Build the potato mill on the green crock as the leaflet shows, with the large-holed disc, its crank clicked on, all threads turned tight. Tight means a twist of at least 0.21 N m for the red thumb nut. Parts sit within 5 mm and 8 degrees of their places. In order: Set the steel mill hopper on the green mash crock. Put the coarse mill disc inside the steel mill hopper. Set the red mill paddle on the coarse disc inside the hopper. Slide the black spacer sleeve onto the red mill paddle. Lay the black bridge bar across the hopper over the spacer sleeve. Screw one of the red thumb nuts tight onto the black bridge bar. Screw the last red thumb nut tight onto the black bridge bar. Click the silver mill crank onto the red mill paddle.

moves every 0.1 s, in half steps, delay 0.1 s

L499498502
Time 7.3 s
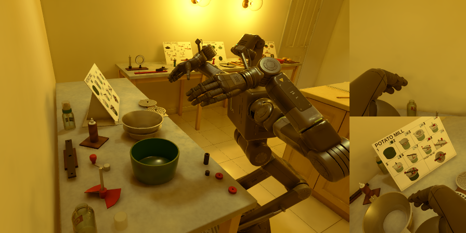C525 R509575529468561427416518551096t515488623i521606624m504606625r487607622l472604602e541572623 L522556404427567514551540576096t515512623i521394624m504394625r487393622l472396602e612581367

hold
R499498502 Li501500500r500511501l500502501
Li502500500m501500500r500542494l502524507
Li502500500m502500500r502563467l506554496
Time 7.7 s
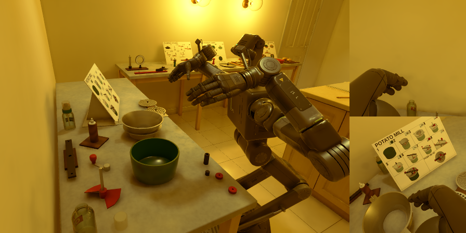C525 R509575529468561427416518551096t515488623i521606624m504606625r487607622l472604602e541572623 L522556404427567514551540576096t515512623i522395624m504394625r487401622l472398603e612581367

Lr503550448l507560468
Ll505538455
Ll501511465
Ll500500486
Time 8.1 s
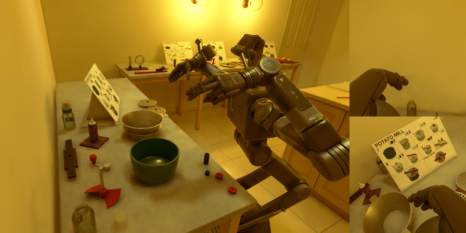C525 R509575529468561427416518551096t515488623i521606624m504606625r487607622l472604602e541572623 L522556404427567514551540576096t515512623i523394624m506394625r490460572l479463570e612581367

Lr500499495l500499494
hold
Ri501500500r500489501l500498501
Ri502500500m501500500r500458494l502476507
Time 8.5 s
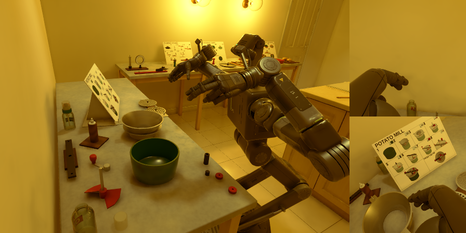C525 R509575529468561427416518551096t515488623i521606624m504606625r487606622l472604602e541572623 L522556404427567514551540576096t515512623i523394624m506394625r490460567l478461560e612581367

Ri502500500m502500500r502437467l506446496
Rm502500500r503450448l507440468
Rl505462455
Rl501489465
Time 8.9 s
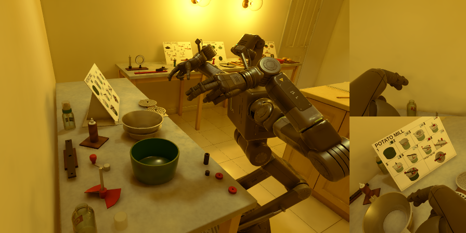C525 R509575529468561427416518551096t515488623i523606624m506606625r490540580l478541586e541572623 L522556404427567514551540576096t515512623i523394624m506394625r490460566l478461560e612581367

Rl500500486
Ri500498501r500501495l500501494 Li500502501
Rt500506501i500491501m500494500 Lt500494501i500509501m500506500
Rt500511501i500486501m500488500 Lt500489501i500514501m500512500
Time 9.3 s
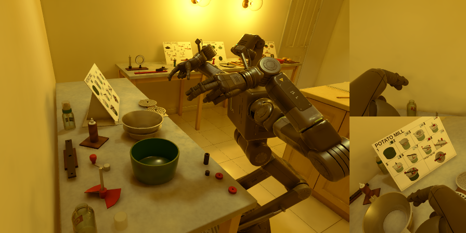C525 R509575529468561427416518551096t515488623i523604625m506606625r490540568l478538561e541572623 L522556404427567514551540576096t515512623i523396625m506394625r490460566l478461560e612581367

Rt500512501i501488500m500488500 Lt500488501i501512500m500512500
Rt500513500i501490500m500488500 Lt500487500i501510500m500512500
Rt500512500i500489500m500488500 Lt500488500i500511500m500512500
Rt500513500i500489500m500488500 Lt500487500i500511500m500512500
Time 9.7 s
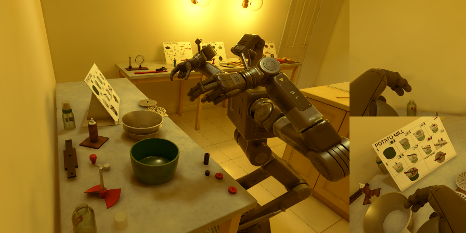C525 R509575529468561427416518551071t515504624i524588626m506591625r490540566l478539560e541572623 L522556404427567514551540576070t515496624i524412626m506410625r490460566l478461560e612581367

Rt500513500i500489500m500488500 Lt500487500i500511500m500512500
Rt500510500i500495500m500493500 Lt500495500i500502500m500502500
Rt500503500i500496500m500495500 Lt501480497i499510499m500509498r500500498l501499498
Rt500502500m500496500 Lt500499500i500503500m500504500r500501500l501500500
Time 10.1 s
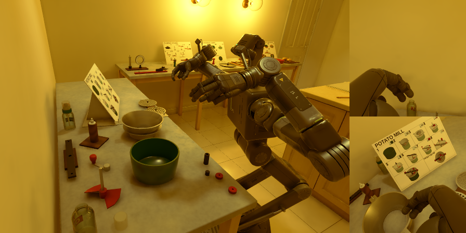C525 R509575529468561427416518551044t515518624i524576626m506578625r490540566l478539560e541572623 L522556404427567514551540576047t515484624i524423626m506420625r490460566l479461560e612581367

Rt500503499i500496499m500497499r500500499l500500499 L500498503t500498500i500503500m500503500r500501500
Rt501514497i499492498m500493498r500500497l501501498 Lt499506501i500498500m500500501r500500501l500500501
R500498503t500502500i500498500m500498500r500500499l501500500
Rt500497501i500503501m500501501r500500501l500500501 Li500499500
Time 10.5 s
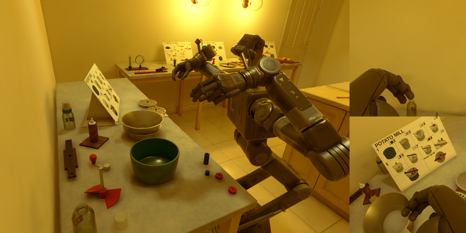C525 R509575529468561427416518551030t516526623i523570624m506572624r490540565l479539559e541572623 L522556404427567514551540576039t515480624i523426625m506425625r490460566l479461560e612580367

Rl500500501
L500496500
R502490501e495498496 L502490501e504490501
R502478501e493492492 L502476501e510476500
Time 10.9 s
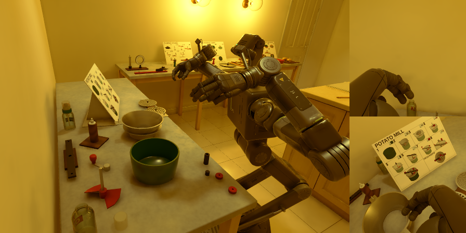C525 R509575529468561427416518551039t515520624i524574626m506574625r490540566l479539560e541572623 L522556404427567514551540576040t515481624i523426625m506425625r490460566l479461560e612580367

R502464501e494482491 L503462502499500502500e516458502
R502454501e498472493 L503450502e522442504
R502444501499500502500e497466490 L503442502e531426508
R500450503e499468492 L502450501e527432508
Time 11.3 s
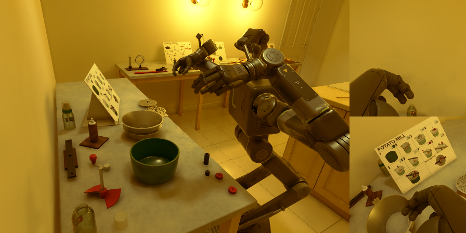C525 R509567529468561427416518551039t515520624i524574626m506574625r490540566l479539560e540569621 L523548404427566514551540576040t515481624i523426625m506425625r490460566l479461560e615573368

R499452502e500466493 L499454502e525436506
R499458502e504464495 L497458500e518444503
R499454502e504462495 L497454500e519438504
R499454502e505460496 L497454500e516438505
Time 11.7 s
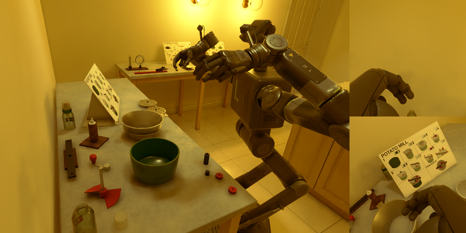C525 R510558529468560427416517551039t515520624i524574626m506574625r490540566l479539560e540562620 L523539404427566514551540576040t515481624i523426625m506425625r490460566l479461560e620559369

R497452500e504458495 L497450500e518436506
R497460500e504464498 L497460500e512448504
R497462500e502466497 L498460503e510450503
R497462500e502466497 L498460503e509450502
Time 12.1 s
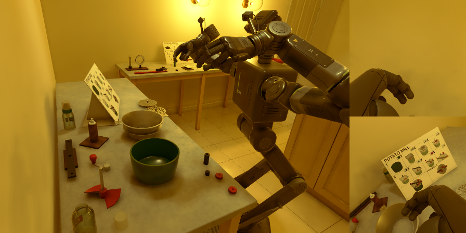C525 R510549529468560427416517551039t515520624i524574626m506574625r490540566l479539560e541555620 L523530404427567514551540576040t515481624i523426625m506425625r490460566l479461560e623547370

R497456500e502460497 L497456500e510444503
R496454502501500498500e501458496 L497454500e510440503
R496450502e501456496 L497450500e509438504
R496452502e498458496 L496450502e508440503
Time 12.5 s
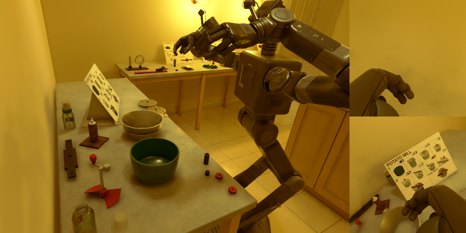C525 R509540529468561427416518551039t515520624i524574626m506574625r490540566l479539560e542547619 L523521404427566514551540576040t515481624i523426625m506425625r490460566l479461560e625536371

R497456500e500462497 L496456502e503448502
R497464500e500468497 L496464502501500498500e500458500
R499478502e498480499 L497476500e498474496
R499490502e496494495
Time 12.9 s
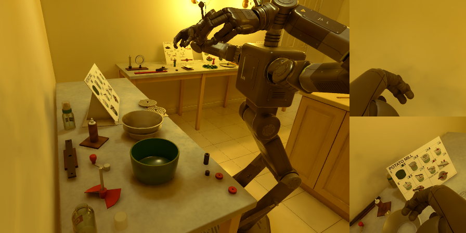C525 R509533529468561427416518551039t515520624i524574626m506574625r490540566l479539560e541540618 L522514404427567514551540576040t515481624i523426625m506425625r490460566l479461560e626526371

Re498500499 L499496502
hold
hold
hold
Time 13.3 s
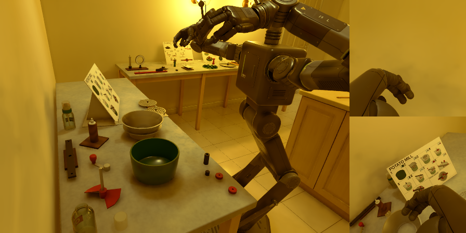C525 R509532529468561427416518551039t515520624i524574626m506574625r490540566l479539560e541539618 L522513404427567515551540576040t515481624i523426625m506425625r490460566l479461560e626525371

hold
L497496500
L496494499498502503500
L491488498497504508500
L485480496496508512500e496518495
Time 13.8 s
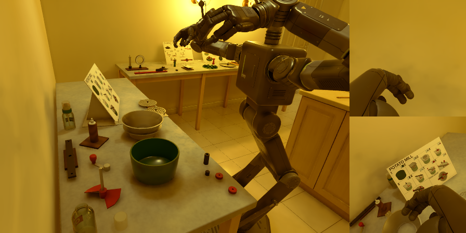C525 R509532529468561427416518551039t515520624i524574626m506574625r490540566l479539560e541539618 L522513404427567514551540576040t515481624i523426625m506425625r490460566l479461560e626525371

L479472492492510517500e496520495
L474464491489512522500e492524494
L470458490487514528500e484536491
L467454490482516531500e480542490
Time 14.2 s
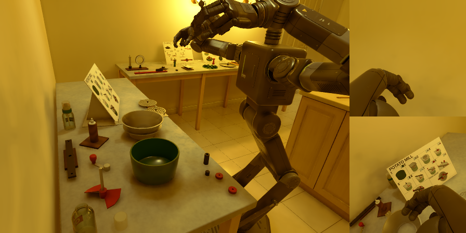C525 R509532529468561427416518551039t515520624i524574626m506574625r490540566l479539560e541539618 L518508402421559516551549570040t515481624i523426625m506425625r490460566l479461560e625529370

L466450492476518535500e474546491
L465446496472518537500e467552490
L464444501467520540500e460554493
Re501500498 L463446510462520544500e452556494
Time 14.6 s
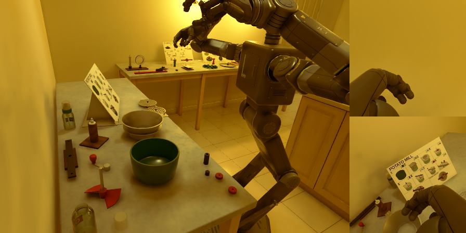C525 R509532529468561427416518551039t515520624i524574626m506574625r490540566l479539560e541539618 L511498401412543519546570556040t515481624i523426625m506425625r490460566l479461560e620537368

L463450522454518548500e444554495
L466454539446518549500e436554499
L464462558440518550500e428550503
L465470576435518551500e418542509
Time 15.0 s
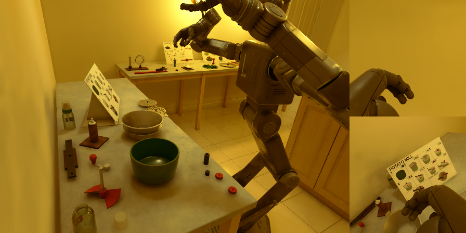C525 R509532529468561427416518551039t515520624i524574626m506574625r490540566l479539560e541539618 L504487404404521521526593525040t515481624i523426625m506425625r490460566l479461560e610547367

L469480599429518552500e412534514
L472494621423520553500
L475510641417520555500
L481528656413522557500e406506529
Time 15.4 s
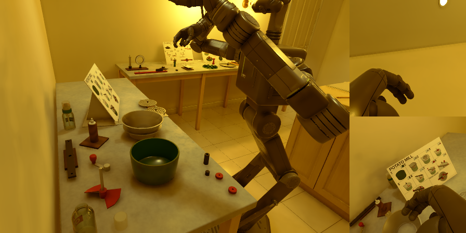C525 R509532529468561427416518551039t515520624i524574626m506574625r490540566l479539560e541539618 L498483422404499529492597477040t515481624i523426625m506425625r490460566l479461560e594553370

L487548668409524559500
L492568674404526558500
L497584668404528558500
L502604661400532557500
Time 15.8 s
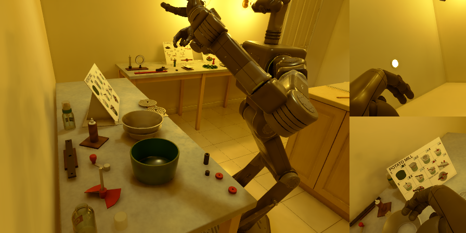C525 R509532529468561427416518551039t515520624i524574626m506574625r490540566l479539560e541539618 L495491454413486548454558433040t515481624i523426625m506425625r490460566l479461560e576553376

L504618642399534555500
L503624617402534551500
L502628591401534549500
L498626563402534544500
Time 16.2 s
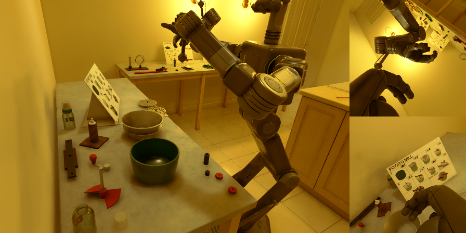C525 R508532529468561427416518551039t515520624i524574626m506574625r490540566l479539560e541539618 L495513484431496572429485431040t515481624i523426625m506425625r490460566l479461560e559545386

L494616535406532539500
L489602512409530535500
L484586491413528530500
L482570477418524526500
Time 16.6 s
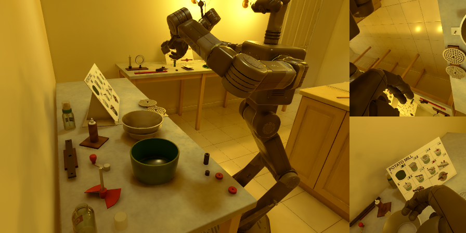C525 R508532529468561427416518551039t515520624i524574626m506574625r490540566l479539560e541539618 L494538493445528579431433475040t515481624i523426625m506425625r490460566l479461560e550534397

L482554467426520522500
L482536464435514517500
L483522462445510514500
L486512465453508510500
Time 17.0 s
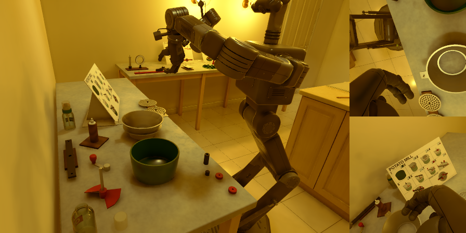C525 R508532529468561427416518551039t515520624i524574626m506574625r490540566l479539560e541539618 L490551487449557565442422523040t515481624i523426625m506425625r490460566l479461560e545525406

L490506470462506507500
L494500478474504505500
L497498488485502504500
hold
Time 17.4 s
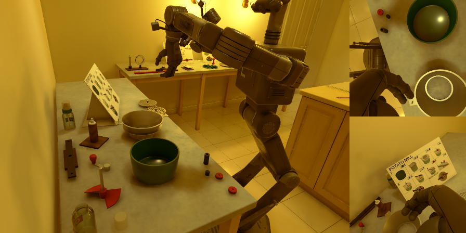C525 R508532529468561427416518551039t515520624i524574626m506574625r490540566l479539560e541539618 L487554481448569550448428546040t515481624i523426625m506425625r490460566l479461560e544519410

hold
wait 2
L504498498
L507496498
hold
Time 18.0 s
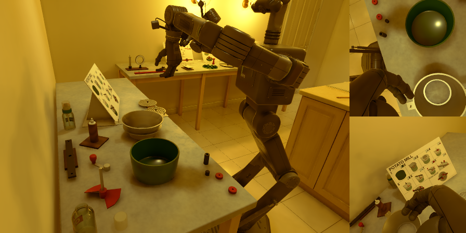C525 R508532529468561427416518551039t515520624i524574626m506574625r490540566l479539560e541539618 L487554480448570548449429548040t515481624i523426625m506425625r490460566l479461560e544519411

hold
hold
L508530503500494500500t500497500i500503500m500503500
L514564508500490500500t501495499m500502499
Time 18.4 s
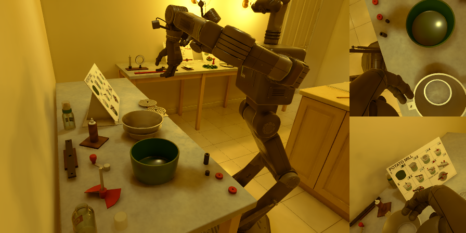C525 R508532529468561427416518551039t515520624i524574626m506574625r490540566l479539560e541539618 L487554480448570548448429548040t515481624i523426625m506425625r490460566l479461560e544519411

L519596514500484500500t502481496i499509498m500509497r500500498l500500498
L519608514500480500500t500498500i500501500m500501500r500500499l500500499
L522616517500480500500t501488498i500507499m500507499r500500498l500500499
L522618517500480500500t499508502i501497501m501498502r500500501l500500501
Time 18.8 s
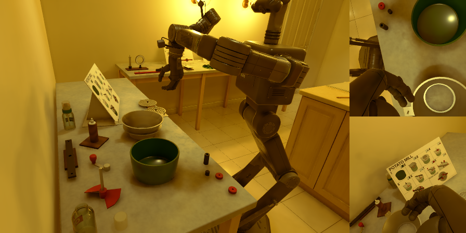C525 R508532529468561427416518551039t515520624i524574626m506574625r490540566l479539560e541539618 L490573483442570542443429542025t516471623i523431625m506431624r490460565l479461559e542525410

L523616520502480501500
L521616518502478501500e486550512
L518614519500480500500i500499500m500499500e483546522
L514606515500482500500t500501500
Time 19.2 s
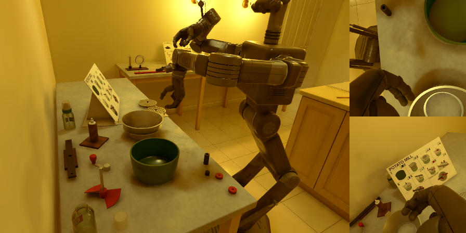C525 R508532529468561427416518551039t515520624i524574626m506574625r490540566l479539560e541539618 L494596486437570534438428533032t515476624i524430625m507430626r490460566l479461560e540536411

L505590514500486500500
L496574509
L494542505500496500500
hold
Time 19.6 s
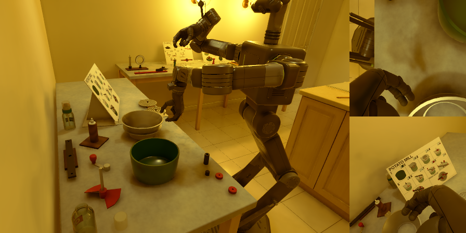C525 R508532529468561427416518551039t515520624i524574626m506574625r490540566l479539560e541539618 L494613489434570528436429528032t515477624i524430625m507430625r490460566l479461560e537544416

hold
hold
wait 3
L501496498
hold
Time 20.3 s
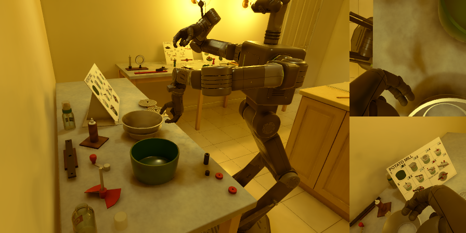C525 R508532529468561427416518551039t515520624i524574626m506574625r490540566l479539560e541539618 L493614489434570528436429528032t515477624i524430625m507430625r490460566l479461560e537546417

hold
L501498498
hold
L497510500
L488532503
L481550506
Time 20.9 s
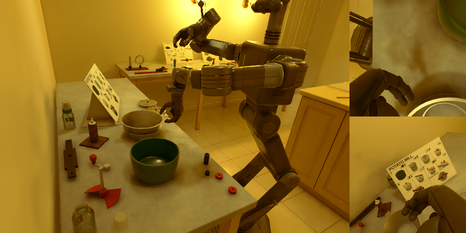C525 R508532529468561427416518551039t515520624i524574626m506574625r490540566l479539560e541539618 L493614489434570528436429528032t515477624i524430625m507430625r490460566l479461560e536546417

L478554506
L481548506503500500500t500495500i500505500m500505500
L486538505
L493522502i500505500m500505500
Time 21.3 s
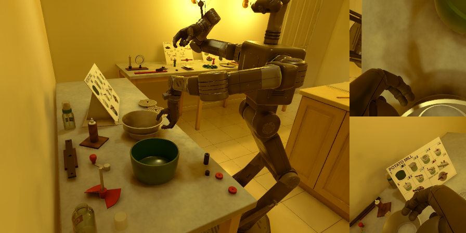C525 R508532530468561427416518551039t515520624i524574626m506574625r490540566l479539560e541539618 L489625491434570528435429527030t515476624i524431625m507431625r490460566l479461560e535552421

L497510500t500496500i500505500m500505500
L501500498499500502500t500496500i500505500m500505500
Lt500496500i500505500m500505500
Lt500496500i500505500m500505500
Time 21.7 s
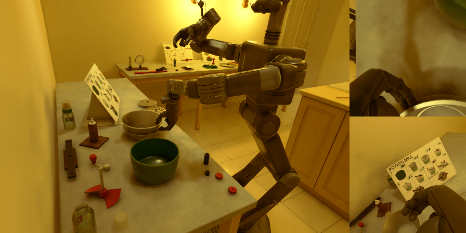C525 R508532529468561427416518551039t515520624i524574626m506574625r490540566l479539560e541539618 L487628491434570528435429527017t515470624i524438625m507438625r490460566l479461560e535554422

Lt500496500i500505500m500505500
Lt500496500i500505500m500505500
Lt500496500i500505500m500506500
Lt500496500i500505500m500506500
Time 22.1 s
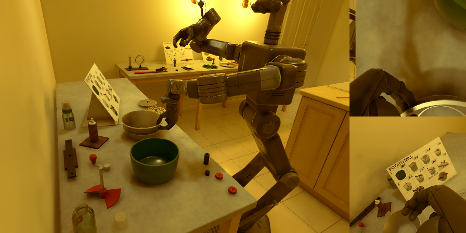C525 R508532529468561427416518551039t515520624i524574626m506574625r490540566l479539560e541539618 L487628491434570528436428527006t515465624i524444626m507444626r490460566l479461560e535554422

Lt500496500i500504500m500500499
L501490498t501491497i499504498m499505497
L501474498t503474488i497511494m498513492r500500498l500500498
L501454498t506461477i494519489m498521487r500500497l501500497
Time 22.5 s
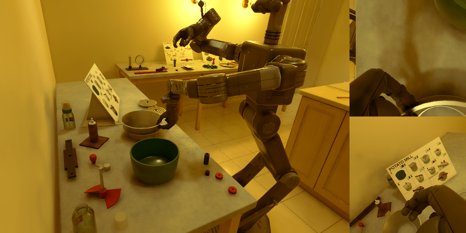C525 R508532529468561427416518551039t515520624i524574626m506574625r490540566l479539560e541539618 L487628491434570528436429527001t515463625i524448626m507446626r490460566l479461560e535554422

L503436500t507459474i494521489m498523486
L502438497r500500497l501499497
L503460500r500500497
Lt506460475m498522486r500500497l500500498
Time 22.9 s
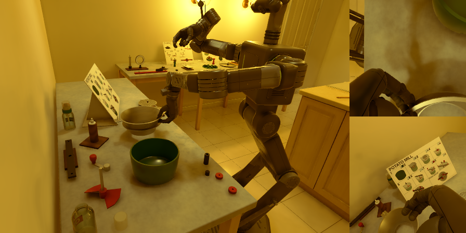C525 R508532529468561427416518551039t515520624i524574626m506574625r490540566l479539560e541539618 L487618491435571528435429527000t516461624i524448625m506447625r490460563l479461556e535549421

Lr500500497l500500498
hold
Li494521488r500499497l500499498
L502496497502500504500
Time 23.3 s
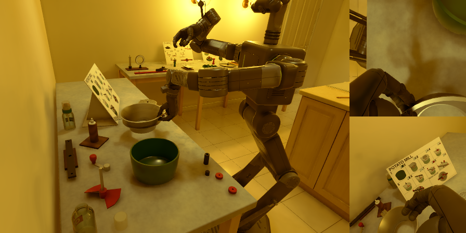C525 R508532529468561427416518551039t515520624i524574626m506574625r490540566l479539560e541539618 L487617491435571528435429528000t515461624i524448625m506447625r491460559l479460554e535548421

L505480494502494504500
L507454490502486504500i494520489r499499499l500499499
L512422481499472504500e504452488
L516404472499460504500e507438488
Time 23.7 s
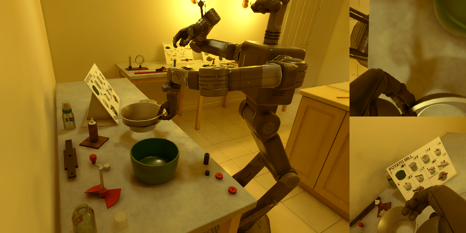C525 R508532529468561427416518551039t515520624i524574626m506574625r490540566l479539560e541539618 L488613490433570525434429525000t515461624i524448625m506447625r490459557l478459552e535546420

L523400452498450503500r500499499e514440475
L531412431498444503500e523450460
L540436410496444505500e531464446
L545460396496442505500e539474434
